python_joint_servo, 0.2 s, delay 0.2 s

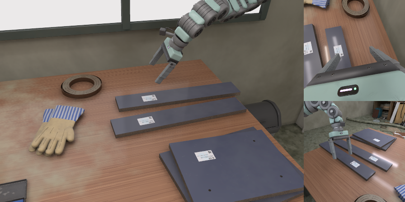R joints -7 -5 23 34 19 -31 -143, 516 -47 908, 46 -21 -86, -8 -98 19, 110. Torso joints 463. Camera 872 962 1525, -26 -77 -59, -95 29 4
arm.servo_j([-0.119, -0.093, 0.399, 0.595, 0.332, -0.537, -2.495])
arm.gripper.move(0.110)
torso.move(0.463)

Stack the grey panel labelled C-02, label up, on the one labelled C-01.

arm.servo_j([-0.107, -0.162, 0.353, 0.622, 0.317, -0.504, -2.477])
